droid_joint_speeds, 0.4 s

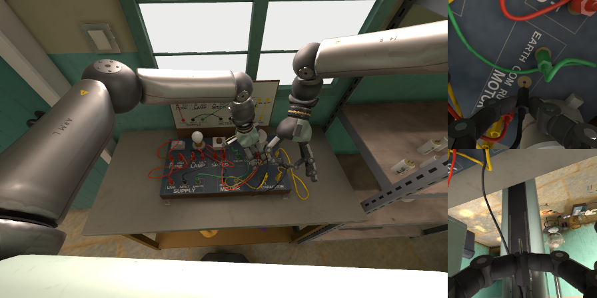R joints 115 28 -128 97 -73 60 -106, 402 -164 213, -65 18 -74, -26 -96 0, 6, tips 0 -13 127, 23 78 145, 0 10 130, -23 82 144. L joints 91 4 -105 77 -64 5 14, 554 -84 86, 4 -20 -98, 88 48 -6, 5, tips 0 13 144, 23 -78 145, 0 -10 146, -23 -78 145. Torso joints 765. Base. Head 2 53. Camera 130 1 663, 60 2 -80, 3 -100 0

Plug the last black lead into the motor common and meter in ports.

[0.00, 0.00, 0.00, 0.00, 0.00, 0.00, 0.00, 1.00, 0.000, -0.002, 0.003, 0.000, 0.000, 0.000, 0.000, -0.003, -0.003, 0.000, 0.000, 0.000, -0.02, -0.01, -0.01, -0.02, 0.02, -0.01, -0.01, 1.00, 0.000, 0.000, 0.000, 0.000, 0.000, 0.000, 0.000, 0.000, 0.000, 0.000, 0.000, 0.000, 0.000, 0.000, 0.000, 0.000, 0.00, 0.00]
